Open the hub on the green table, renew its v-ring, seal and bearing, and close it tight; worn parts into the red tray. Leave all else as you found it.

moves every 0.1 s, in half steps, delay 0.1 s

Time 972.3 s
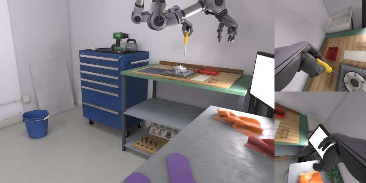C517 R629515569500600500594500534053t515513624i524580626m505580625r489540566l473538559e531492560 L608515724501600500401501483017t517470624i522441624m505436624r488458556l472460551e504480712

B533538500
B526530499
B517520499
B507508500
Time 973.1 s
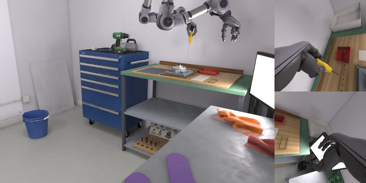C517 R642516589500600500594500534053t515513624i524580626m505580625r489540566l473538559e544492581 L621515745500600500401500483017t516470624i522441624m505435624r488458556l472460551e517480733

hold
L513504458504516482500
L526510415509532462500
L530514395510538454500
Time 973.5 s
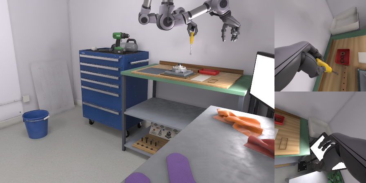C517 R642516590500600500594500534053t515513624i524580626m505580625r489540566l473538559e544492581 L623515739509600502401509491017t515470624i522441624m505435624r488458556l472460551e516481730

L531512398511538452500
L533512399508538453500
R500500504503498497500 L533514399508538453500
R508502530519492487500 L532514400510538454500t502465484
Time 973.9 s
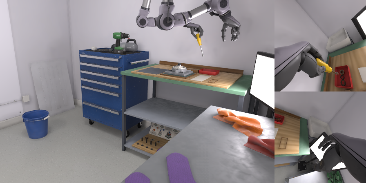C517 R642515589501600500594499534053t515513624i524580626m505580625r489540566l473538559e544492581 L631518717542591502411541520017t515470624i522441624m505435624r488458556l472460551e512488706

R514506557535484476500 L533516399510540454500
R516508571545478470500 L532516400508540453500
R518510576548476467500 L536516402509540451500
R519510575548478467500 L536516402508540453500
